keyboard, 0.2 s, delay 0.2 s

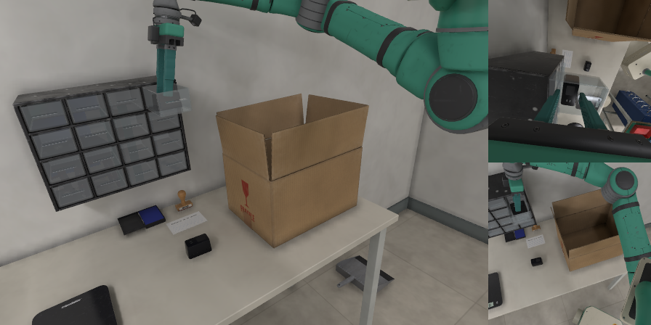R -231 133 817, -19 97 -12, 54 0 -84, 48. Camera 603, -3 41 91, 100 7 0

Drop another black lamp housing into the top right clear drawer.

> d8 r4 s11
